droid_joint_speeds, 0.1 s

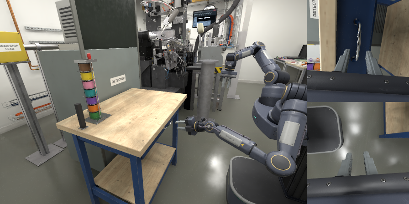R joints 55 38 86 120 -51 66 -37, 374 -145 932, 8 24 -97, 100 0 8, 24. L joints 76 116 83 99 -163 26 -57, 627 253 741, 94 -20 -28, -29 0 -96, 34. Torso joints 456. Base. Camera 396 1065 1247, 42 -83 -37, -90 -44 -3

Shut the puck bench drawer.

[0.00, 0.00, 0.01, 0.00, 0.01, 0.01, 0.00, 0.78, 0.29, -0.26, -0.08, 0.56, 0.24, 0.44, 0.09, 0.69, -0.002, 0.000, 0.000, 0.00]
